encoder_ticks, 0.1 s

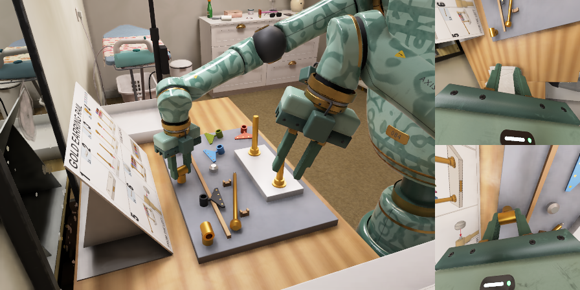R joints 69 14 -71 35 -141 92 60, 599 -226 899, 0 0 -100, -93 -37 0, 31. L joints 65 27 -60 110 97 -124 -8, 481 90 1084, 32 -11 -94, -83 45 -34, 27. Torso joints 425. Base. Camera 732 465 1387, -28 -81 -51, -94 34 -2
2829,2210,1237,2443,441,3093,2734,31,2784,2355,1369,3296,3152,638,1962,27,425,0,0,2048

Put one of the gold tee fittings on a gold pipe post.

2840,2304,1216,2630,440,3162,2746,23,2785,2354,1369,3297,3152,637,1963,27,425,0,0,2048
